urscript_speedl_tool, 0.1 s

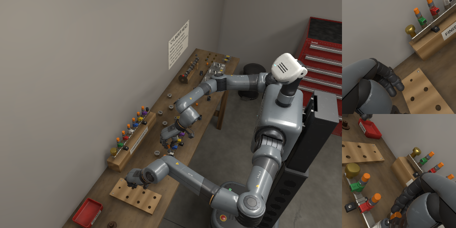R -15 1060 832, -1 100 0, -100 -1 -9, 5, tips 16 34 124, 24 57 125, 6 54 125, -13 42 57. L -146 1033 592, 0 100 0, 91 0 -42, 41, tips 17 -18 124, 26 -75 124, 6 -76 125, -13 -40 67. Base. Camera 1194, 0 71 71, 100 0 0

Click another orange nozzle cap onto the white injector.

speedl(in_tool([0.010, -0.008, 0.042, 0.09, 0.00, -0.09]), a=5) # right
rq_move(255) # right
set_thumb([0.000, 0.000, 0.000]) # right
set_index([0.000, 0.000, 0.000]) # right
set_middle([0.000, 0.000, 0.000]) # right
set_ring([0.000, 0.000, 0.000]) # right
speedl(in_tool([0.000, 0.000, 0.000, 0.00, 0.00, 0.00]), a=5) # left
rq_move(146) # left
set_thumb([0.000, 0.000, 0.000]) # left
set_index([0.000, 0.000, 0.000]) # left
set_middle([0.000, 0.000, 0.000]) # left
set_ring([0.000, 0.000, 0.000]) # left
set_base([0.000, 0.000, 0.00])
